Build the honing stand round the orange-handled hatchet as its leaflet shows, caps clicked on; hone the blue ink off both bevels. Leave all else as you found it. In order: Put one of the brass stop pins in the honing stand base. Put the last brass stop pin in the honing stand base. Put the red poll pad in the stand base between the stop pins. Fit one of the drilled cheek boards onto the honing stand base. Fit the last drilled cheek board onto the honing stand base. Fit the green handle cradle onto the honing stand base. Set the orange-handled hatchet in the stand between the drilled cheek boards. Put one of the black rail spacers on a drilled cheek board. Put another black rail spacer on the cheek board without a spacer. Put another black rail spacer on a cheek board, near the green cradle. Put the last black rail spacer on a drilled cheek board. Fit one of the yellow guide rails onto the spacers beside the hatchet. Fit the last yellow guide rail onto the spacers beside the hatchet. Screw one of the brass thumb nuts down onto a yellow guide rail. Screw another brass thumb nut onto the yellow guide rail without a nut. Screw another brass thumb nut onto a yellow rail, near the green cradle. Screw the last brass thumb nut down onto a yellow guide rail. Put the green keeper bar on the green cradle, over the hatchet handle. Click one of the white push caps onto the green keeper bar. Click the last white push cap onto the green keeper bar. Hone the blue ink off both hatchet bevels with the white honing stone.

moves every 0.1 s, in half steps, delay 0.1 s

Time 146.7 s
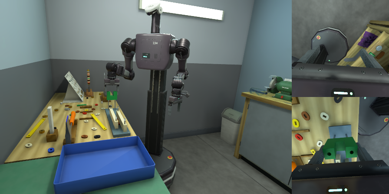C514 R440582562500600500594500533078e465551644 L560602531500600500432500426110e586539617

R501510501
R501508501
R501508501
R501506501
hold
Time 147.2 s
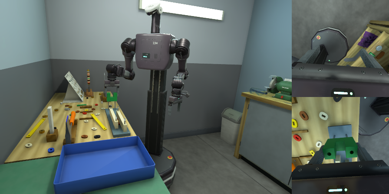C514 R440585562500600500594500533078e466551645 L560602531500600500432500426110e586539617

hold
R500518503
R500540503
R501548501
R501548501
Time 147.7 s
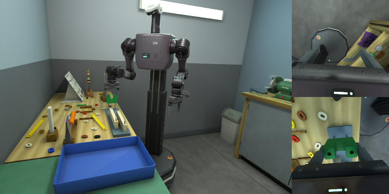C514 R440591562500600500594500533078e469550645 L560602531500600500432500426110e586539617

R501548501
R501546501
R500534503
R501522501500500500512
R501510501
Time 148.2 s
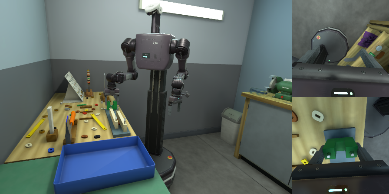C514 R440603562500600500594500533078e474550644 L560602531500600500432500426110e586539617

hold
hold
hold
hold
R501494501
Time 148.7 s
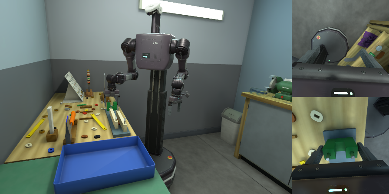C514 R440604562500600500594500533090e474550644 L560602531500600500432500426110e586539617

R501470501
R500444500
R496438499e476502498
R493446493e480508488
R481466477e481518469
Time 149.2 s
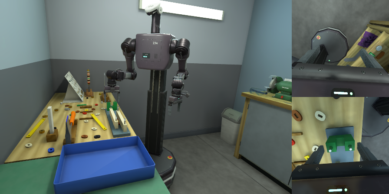C514 R440593561500600500594500533090e468551644 L560602531500600500432500426110e586539617

R464486460500500500460e480526445
R449498441500500500460e476532423
R436500428500498500460e473532406
R432500421494492497460e485526398
R433500420487486496463e500518397
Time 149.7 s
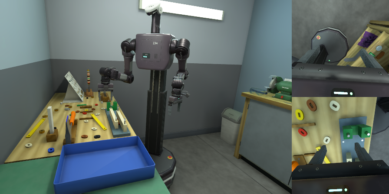C514 R424590544501600499593499536055e463559622 L560602531500600500432500426110e586539617

R435500421482480493500e513510393
R435500421478476491500
R435500418479478490500
R435500418482480493500
R435500421486484494500
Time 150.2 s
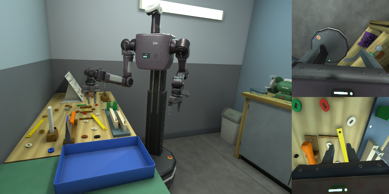C514 R408590524511598484586499552032e463558591 L560602531500600500432500426110e586539617

R438500427489486494500
R447498440490490496500
R464498457492494497500
R481498480494496500500
hold
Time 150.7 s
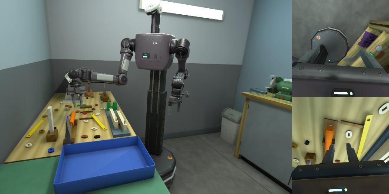C514 R394590507519595477580499560032e454551575 L560602531500600500432500426110e586539617

hold
hold
hold
B503504498
B509510494
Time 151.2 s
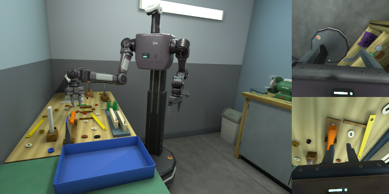C514 R394590507518595476579500561032e455551574 L560602531500600500432500426110e586539616

B515517490
B521524487
B526531483
B531536480
R503498500 B535541477
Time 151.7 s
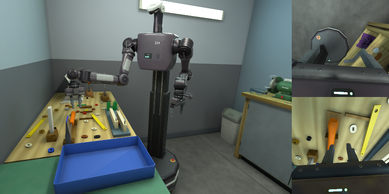C514 R397590499517595475582500557032e462551561 L564602514500600500429500430110e595539596

B539544475
B542547473
B544549472
B545550471
B545550471
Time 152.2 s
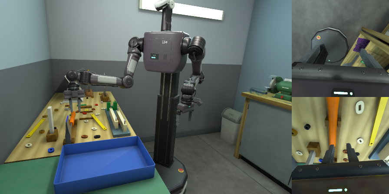C514 R402590479514595474588500547032e473551537 L570602476500600500421500438110e609539557

B544550472
B542549473
B540546474
B537542476
B533537479
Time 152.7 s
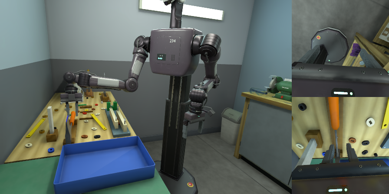C514 R405590462511596473592500538032e481551511 L572602443500600501416500446110e619539517

B528532482
B523526485
B517520488
B511513492
B505506497
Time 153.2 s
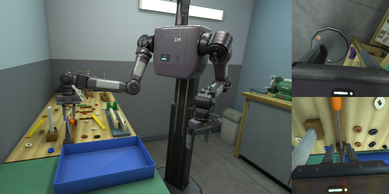C514 R406590452510596472594500533032e485551498 L571602423500600501413500451110e623539497

hold
hold
hold
hold
hold
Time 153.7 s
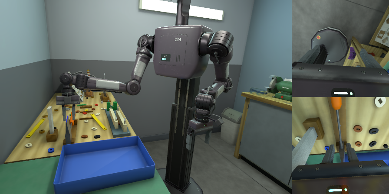C514 R406590452510595472595500533032e484551497 L571602423500600500413500451110e623539496

hold
hold
hold
R508516489
R513534475
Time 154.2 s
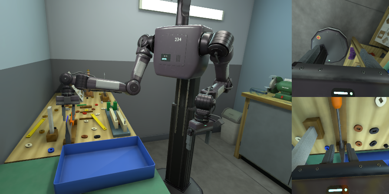C514 R406592451510595472595500533032e485551497 L571602423500600500413500451110e623539496

R515536472500498500500
R512530477
R507528486
R506526492
R505524494
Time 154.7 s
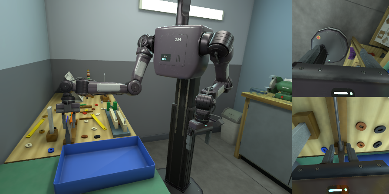C514 R408600445510595472594500533032e486551495 L571602422500600500413500451110e623539496

R505522494
R505512496
hold
R501498503
R501498503500500500468
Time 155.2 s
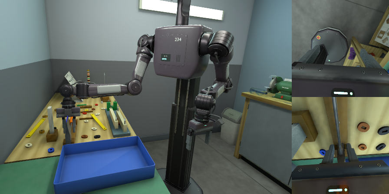C514 R409604444510595472594500533032e487551495 L571602422500600500413500451110e623539496

hold
hold
hold
hold
hold
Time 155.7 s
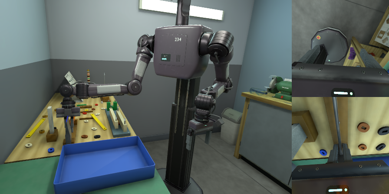C514 R409604444510595472594500533013e487551495 L571602422500600500413500451110e623539496

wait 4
R504498502
hold
hold
R504468502
R504440502
R495424504499494502500
R489424512499486502500
R483438520498478499500
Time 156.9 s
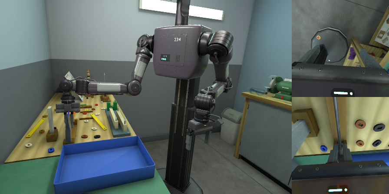C514 R409594445511596473593500537013e484551496 L571602422500600500413500451110e623539496

R475454525498470499500
R472464528497466501500
R474462529497464501500
R475460530500464500500
R474460532500464500500
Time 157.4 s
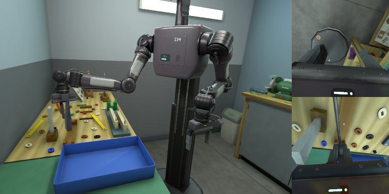C514 R402585452519596478577500564012e474546495 L570602422500600500413500451110e623539496

R474462532498466499500
R475464530498466499500
R481468524500472500500
R486474518500480500500
R495482509
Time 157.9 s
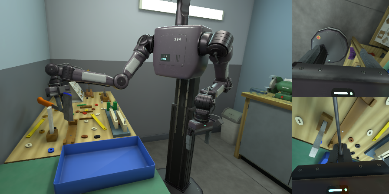C514 R394578460525596485552499585012e466541496 L570602423500600500413500451110e623539496

hold
hold
R504490500498500499500
hold
hold
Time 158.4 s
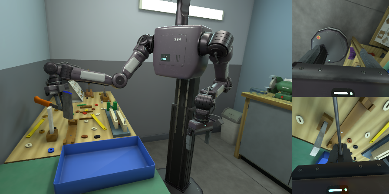C514 R394577460525596485552500586012e465541496 L570602422500600500413500451110e623539496

B499505494
B496514483
B494525470
B492535459
B491543450
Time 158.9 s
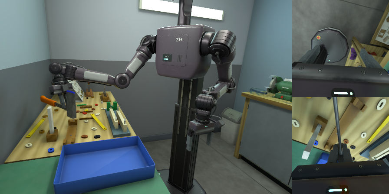C514 R400577470524595483559500581012e474541499 L572602418500600500409500459110e630539487

B490550442
B489556435
B488560429
B488563425
B488564424
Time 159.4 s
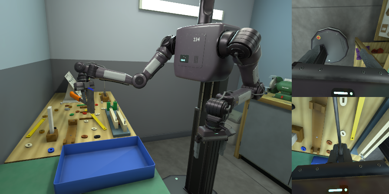C514 R423577494519595477577500563012e503541504 L577602400500600500401500483110e651539452

B488563425
B489561427
B489557432
B490552439
B491544447
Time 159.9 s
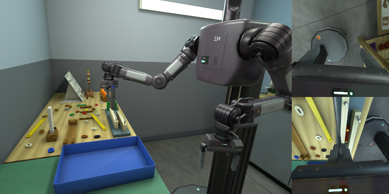C514 R454577513512596473591500541012e533541502 L577602381500600500400500510110e662539411

B492537456
B494527467
B496518479
B498508490
hold
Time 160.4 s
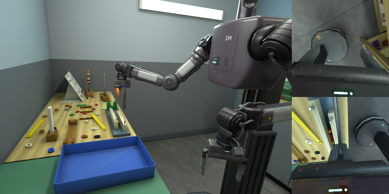C514 R468577518509596472595500530012e545541498 L575602373500600501402500521110e663539394

hold
hold
hold
hold
hold
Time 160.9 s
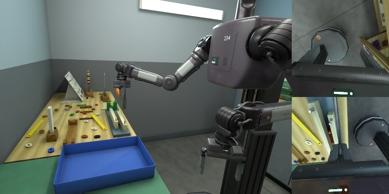C514 R468577518509596472595500530012e545541498 L575602374500600500402500521110e663539395

hold
hold
hold
R492504494498498500500
R482516486498496500500
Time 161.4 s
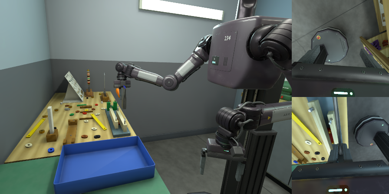C514 R466579518509595471595500531012e544540498 L575602374500600500402500521110e663539394

R480520484500494500500
R483512488
R492502494498498500500
hold
hold
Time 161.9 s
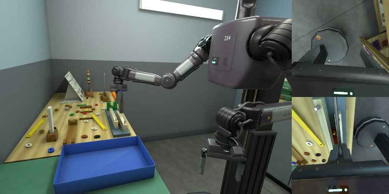C514 R463583516510595472594500534012e542538499 L575602374500600500402500521110e663539395

hold
hold
hold
R503488497
hold
R505488497
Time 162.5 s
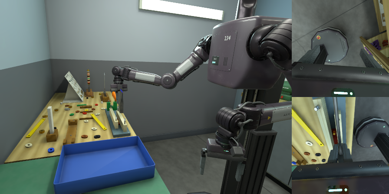C514 R463583516510595472594500534012e542538499 L575602374500600500402500521110e663539395

hold
hold
hold
R484496492501500498500
R466504486501500496500
R472514488501500496500
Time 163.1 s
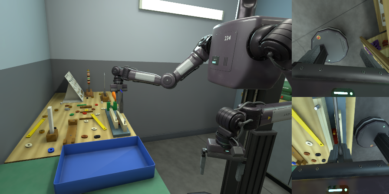C514 R460584514511596473594498534012e539535500 L575602374500600500402500521110e663539395

R490520492
R501508498
hold
R504488499
hold
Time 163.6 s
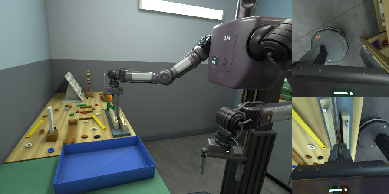C514 R457589513513595473594497534012e537533501 L575602374500600500402500521110e663539395

hold
hold
R504490499
R504492499
R503496497
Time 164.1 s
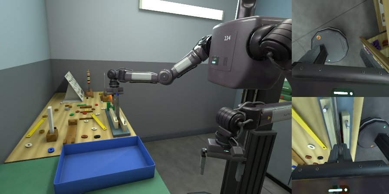C514 R457589513513595473594497534012e537533501 L575602374500600500402500521110e663539395

R503500497
R504500499
R504500499
R504500499
R503500497
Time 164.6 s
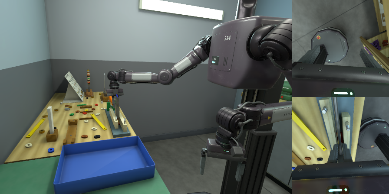C514 R457592513513595473594497534012e537533502 L575602374500600500402500521110e663539395

R504500499
R504500499
R504500499
R503500497
R503500497
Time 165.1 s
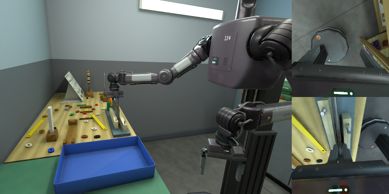C514 R457595513513595473594497534012e537532502 L575602374500600500402500521110e663539395

R504500499
R504500499
R503500497
R503498497
R505500497
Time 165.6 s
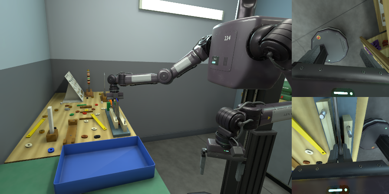C514 R457598513513596473594497534012e537532502 L575602374500600500402500521110e663539395

R506502499
R504502499
hold
R505498497
hold
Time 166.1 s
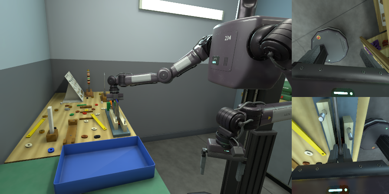C514 R457599514512595473594497534012e536531503 L575602374500600500402500521110e663539395

hold
R502490500
hold
hold
hold
R504490499
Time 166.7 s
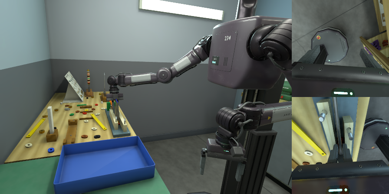C514 R457599514513595473594497534012e536531503 L575602374500600500402500521110e663539394

hold
hold
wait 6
R504496499500500500512
hold
hold
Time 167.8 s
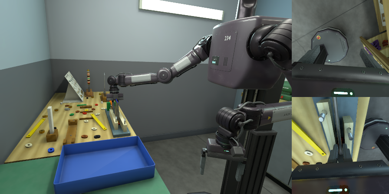C514 R457599514513595473594497534012e536531503 L575602373500600500402500521110e663539395

hold
hold
R505498497
R504490499
R499468506
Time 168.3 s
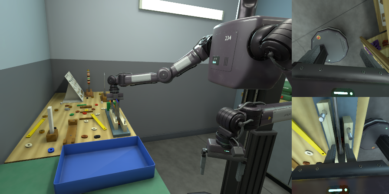C514 R457599514513595473594497534024e536531503 L575602373500600500402500521110e663539394

R494446510
R485434506
R472428496500498500510
R459420485
R453418475
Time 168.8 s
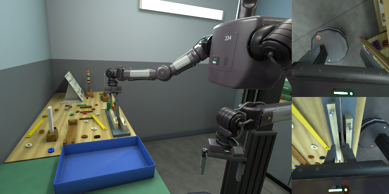C514 R451583515513595473594497535024e530522504 L575602374500600500402500521110e663539394

R454424464
R462432456
R477446446503492503500
R490462434505482505500
R507480418506472507500
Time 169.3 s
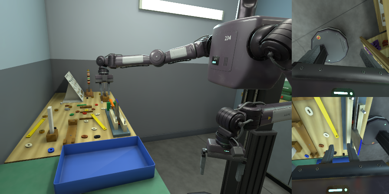C514 R441566503513596475592497539034e523506501 L575602374500600500402500521110e663539394

R516486407506468509500
R522498398506466507500
R524498395506468507500
R524500397506468507500
R524500397506466507500
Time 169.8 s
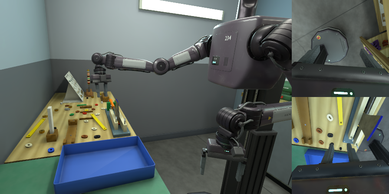C514 R444564476513598485577500564034e528519485 L575602373500600500402500521110e663539394

R525500399506466507500
R523502402508466506500
R525512416508466506500
R528522429506468509500
R536544444504470507500
